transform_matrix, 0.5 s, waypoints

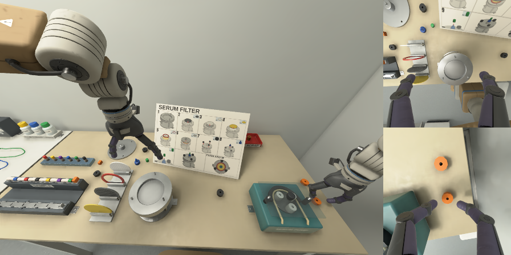R 338 -476 47, 0 1 -100, -27 -96 -1, 38, tips 0 -28 146, 0 27 147. L 362 190 230, 0 0 -100, 0 -100 0, 126, tips 0 75 146, 0 -74 147. Base. Camera 109 2 554, 78 4 -63, 4 -100 0
right matrix: 0.962 -0.274 0.003 0.338 -0.274 -0.962 0.005 -0.476 0.001 -0.006 -1.000 0.047; gripper: 0.038; thumb: 0.000 -0.028 0.146; index: 0.000 0.027 0.147
left matrix: 1.000 0.000 -0.003 0.362 0.000 -1.000 0.002 0.190 -0.003 -0.002 -1.000 0.230; gripper: 0.126; thumb: 0.000 0.075 0.146; index: 0.000 -0.074 0.147
base: 0.000 0.000 0.000

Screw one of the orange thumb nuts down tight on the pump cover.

right matrix: 0.962 -0.274 -0.007 0.340 -0.274 -0.962 -0.003 -0.476 -0.006 0.004 -1.000 0.024; thumb: 0.000 -0.027 0.146
left matrix: 1.000 0.000 -0.002 0.363 0.000 -1.000 0.001 0.190 -0.002 -0.001 -1.000 0.230
